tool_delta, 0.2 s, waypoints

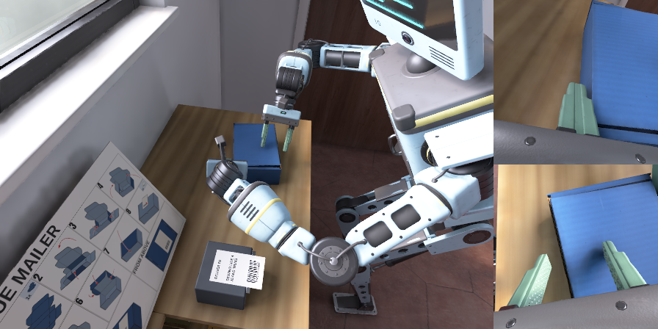R 115 633 743, -16 83 -53, -98 -17 3, 64. L -29 662 689, 2 54 84, 100 1 -2, 0. Base. Camera 719, 3 70 72, 100 -4 0

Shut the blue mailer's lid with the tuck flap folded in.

R497497506500500500499 L500500500500500500501 B500500500
